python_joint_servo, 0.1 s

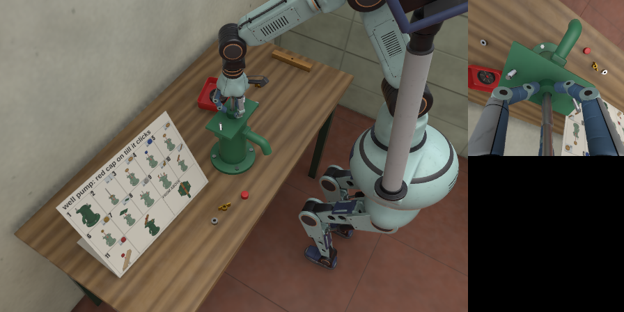R joints -32 16 99 -7 57 -54, 397 247 965, -1 -1 -100, 0 100 -1, 30, tips 0 -20 146, 19 13 146, -22 14 146. Torso joints 210. Base. Camera -79 982 1897, 32 -50 -80, -84 -54 0
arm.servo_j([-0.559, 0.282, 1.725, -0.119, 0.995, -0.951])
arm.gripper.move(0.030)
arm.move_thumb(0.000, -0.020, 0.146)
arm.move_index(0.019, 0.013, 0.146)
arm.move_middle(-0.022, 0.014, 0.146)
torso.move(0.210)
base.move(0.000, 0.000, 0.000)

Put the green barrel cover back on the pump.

arm.servo_j([-0.561, 0.280, 1.732, -0.119, 0.989, -0.949])
arm.gripper.move(0.015)
arm.move_thumb(0.000, 0.005, 0.132)
arm.move_index(-0.013, -0.002, 0.127)
arm.move_middle(0.013, -0.004, 0.123)
